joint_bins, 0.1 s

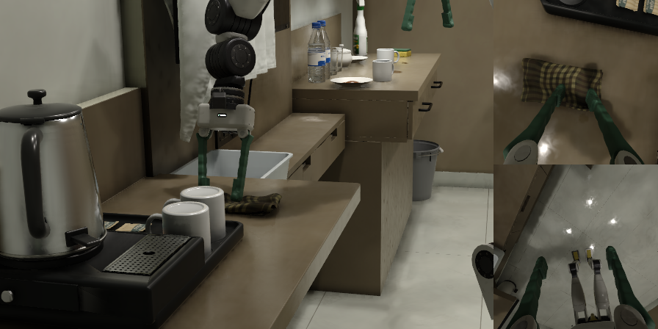R joints 160 -2 -109 94 -67 35 -172, 512 23 1010, 0 0 -100, 0 -100 0, 124. L joints 52 114 -76 99 -45 0 41, 126 831 774, -24 24 -94, 71 71 0, 45. Torso joints 336. Camera -1189 1466 1182, 86 -45 -24, -47 -88 -3

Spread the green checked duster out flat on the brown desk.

128 128 128 128 128 128 128 255 130 124 126 113 127 135 119 93 128
